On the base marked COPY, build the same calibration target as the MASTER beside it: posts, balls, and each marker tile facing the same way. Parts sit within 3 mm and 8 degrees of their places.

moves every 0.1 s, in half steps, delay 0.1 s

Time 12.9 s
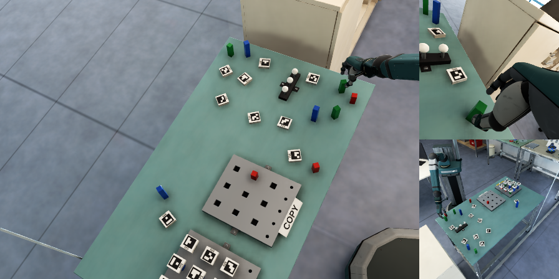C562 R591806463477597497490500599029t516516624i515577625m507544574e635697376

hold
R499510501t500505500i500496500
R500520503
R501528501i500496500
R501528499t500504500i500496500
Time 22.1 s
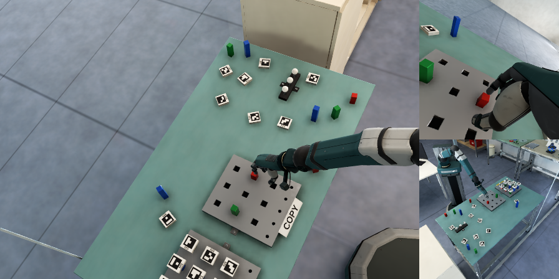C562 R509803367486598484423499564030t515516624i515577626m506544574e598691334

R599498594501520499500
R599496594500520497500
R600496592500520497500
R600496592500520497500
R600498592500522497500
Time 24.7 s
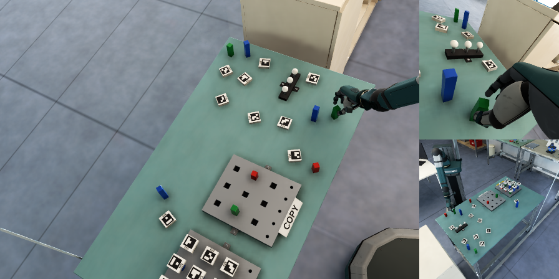C562 R581811434470595496485500599020t516522624i515570626m506544574e629689367

Rt500504500i500494500
Rt500504500i500494500
Rt499504500i500494500
Rt499504500i500494500
Rt500502500i500497499
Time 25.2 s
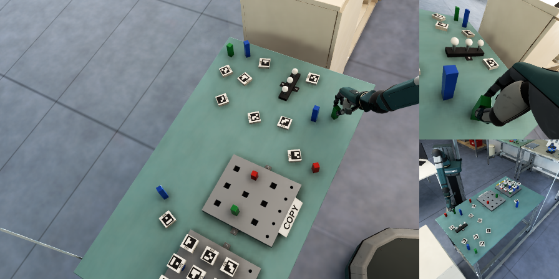C562 R581813434470595496485500599010t516527624i516562626m506544574e628690368

Rt501506498i501494497m500500498
Rt501510497i502491496m500500497
hold
Ri501491498m500500497
R497496497m500500497
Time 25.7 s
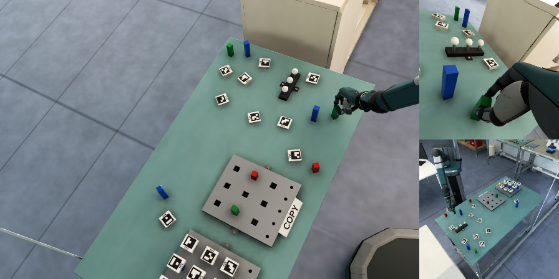C562 R581813434470595496485500599008t516529624i516560625m506544572e628690368

R480486477500494500500m500500497
R459478453500490500500m500500497
R435478426500482500500
R418486409497478500500m500500497
R408492399497476500500
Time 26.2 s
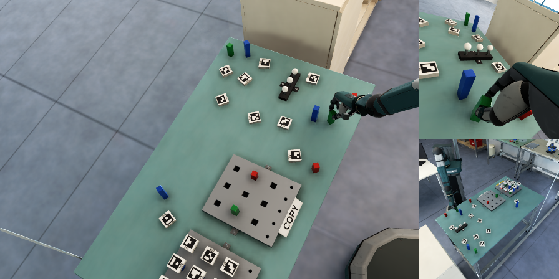C562 R573810426470595494478499598008t516529624i516560626m506544568e625686363

R406490396499476501500m500500497
R407490395499476501500
R406490394497474500500m500500497
R404492395497474500500
R404490395497474500500
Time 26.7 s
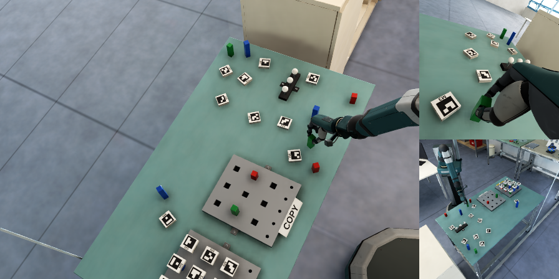C562 R551808400473595486458501591008t516529624i516560626m506545564e614683351

R407490395499476501500
R407492395499476501500
R406494394499476501500
R406494394497476500500
R406496394497476500500
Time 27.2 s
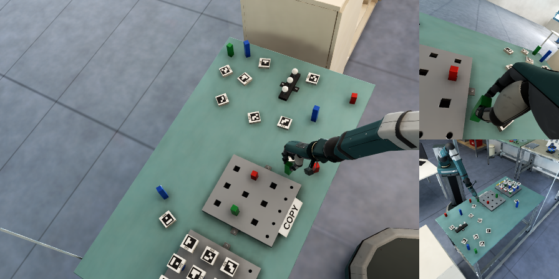C562 R527806374476595480439502579008t516529624i516560626m507544563e604684339

R410496398497478500500
R424496412499482501500
R444498432499486501500
R468498462
hold
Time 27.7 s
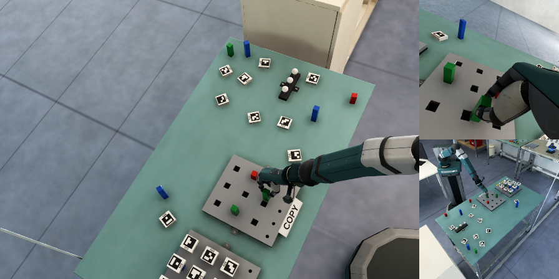C562 R507805351481595475426503567008t516529624i516560626m507544563e596689328

hold
R501498499
hold
hold
R503506497501498504500
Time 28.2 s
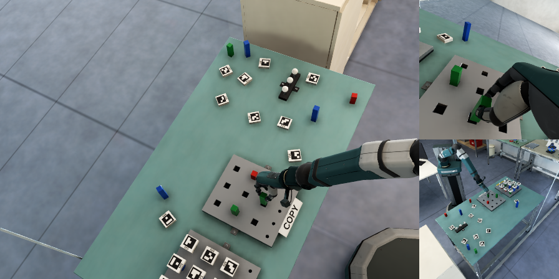C562 R505805349481595474426503567008t516529624i516560626m507544563e595690327

R503512494504496507500
R503516494
R501516499
R500516500
R500514500
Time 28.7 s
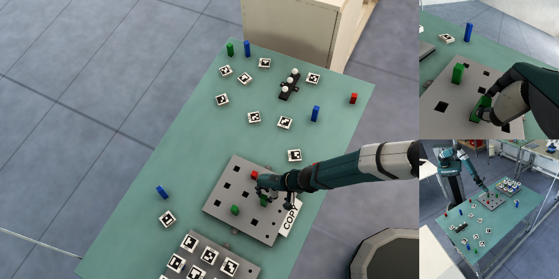C562 R506808348478595476424499566008t516529624i516560626m507544563e594691327

R500514497503496500500
R499512496506492500500
R500508497506494500500
hold
hold
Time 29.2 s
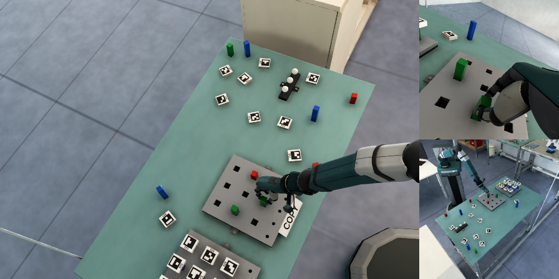C562 R505811348479595478422498563008t516529624i516560626m507544563e593694327

hold
Rt500506499i501493498
Rt500502499i500498499
Rt500499500i500501500
Rt500497500i500503500
Rt500495500i500505500
Rt500484500i500518499m500501504
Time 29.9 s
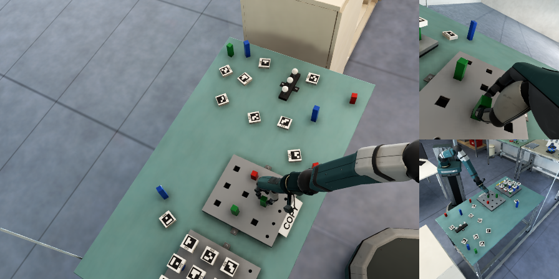C562 R505811348479595478422497563011t516527624i516562626m507544563e593694327

Rt500489500i500515500m500499504
Rt500494500m500499509
Ri500502500m500499508
hold
Rm500500503
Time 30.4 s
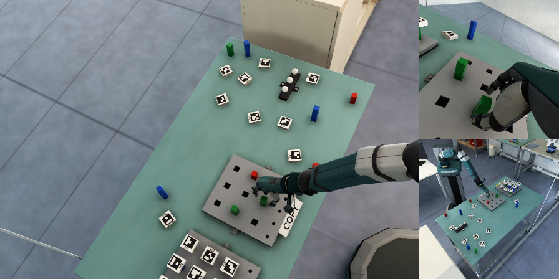C562 R506811348479595478422497563029t516516624i515577625m507543572e593694327

hold
R500494500
R500472500
R503452506501500499500
R520458531503500497500
R541480561507502496500
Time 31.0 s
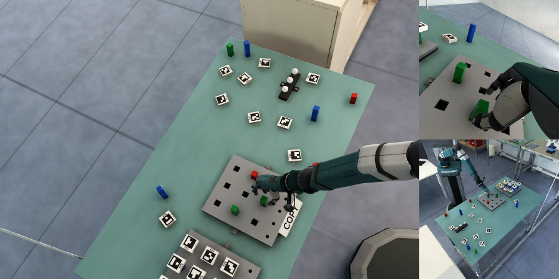C562 R506806348479595478422497563029t516516624i515577625m507543574e595690327

R559494591510504493500
R568496605511506492500
R573494613511506492500
R575494615510506490500
R573494616511506489500
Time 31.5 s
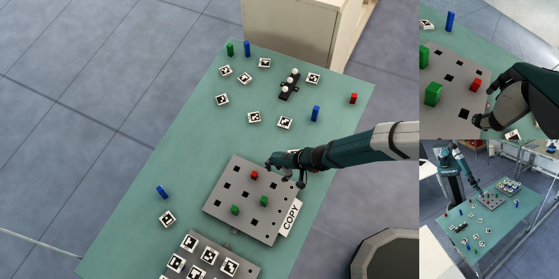C562 R520803370484598487424496565029t516516624i515577625m507543574e602685336

R576496616511506489500
R575496618510506490500
R575494618510506490500
R575494618509506489500
R576494616509506489500
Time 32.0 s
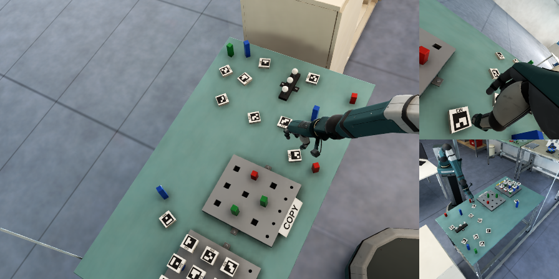C562 R539802400493600497428497569029t516516624i515577625m507543574e611684348

R576496616509506489500
R572496612507504487500
R562496596506502489500
R549496575506502492500
R530498541
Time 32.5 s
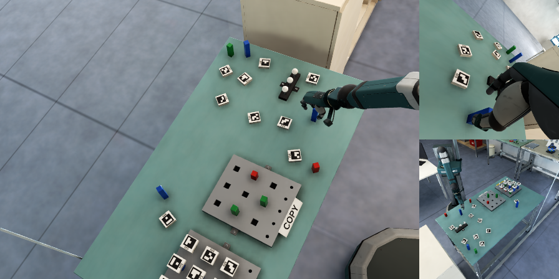C562 R556801427503600503431500572029t516516624i515577625m507543574e619687359

hold
R503500503
hold
R501502501t500506500i500494500
R501510501t500512500i500488500
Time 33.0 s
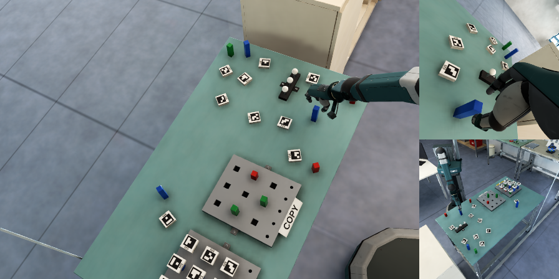C562 R560801433505600505431500572029t516516624i515577625m507543574e620688361

R501522501500502500500t500508500i500492500
R501528501i500496499
R501528501t500502500i500497500
R500522500t499503500
R500516500t500501500i500499500
